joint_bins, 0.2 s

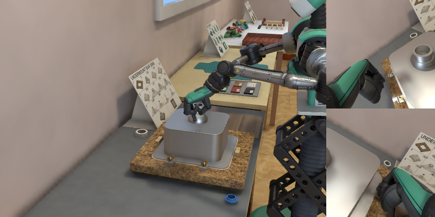R joints 72 14 -91 89 34 -62 86, 507 114 865, -3 24 -97, 100 9 0, 0, tips 21 44 80, 18 48 124, 6 44 75, -10 40 66, -23 39 60. L joints 105 103 -101 124 69 -57 32, 421 415 1003, 1 0 -100, -100 -9 -1, 0, tips 22 -44 81, 17 -48 125, 6 -43 75, -10 -40 66, -22 -38 60. Torso joints 288. Base. Camera 144 1618 1513, 29 -89 -36, -95 -31 0

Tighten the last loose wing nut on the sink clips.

126 127 122 123 125 134 132 0 128 128 128 128 128 128 128 128 128 128 128 128 128 128 128 127 128 127 128 127 129 129 0 128 128 128 128 128 128 128 128 128 128 128 128 128 128 128 130 128 128 128
